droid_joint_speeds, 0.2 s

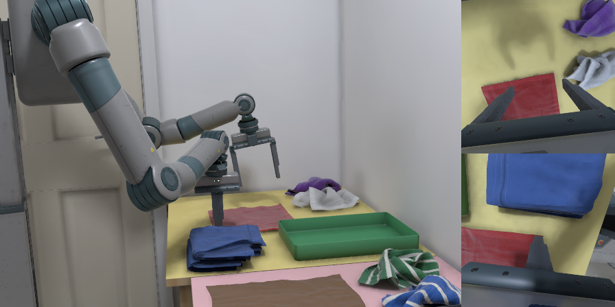R joints 19 14 -46 101 24 -103 -27, 463 -78 780, 0 0 -100, -97 25 0, 0. L joints 33 2 -21 80 12 -102 -83, 678 120 869, 14 -4 -99, 96 -24 15, 120. Torso joints 867. Base. Camera 7 -1509 1267, 33 93 -17, 94 -34 -5

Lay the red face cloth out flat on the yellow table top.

[0.00, 0.00, 0.00, -0.04, 0.00, 0.04, -0.01, 1.00, 0.00, 0.00, 0.00, 0.00, 0.00, 0.00, 0.00, 0.06, 0.000, 0.000, 0.000, 0.00]
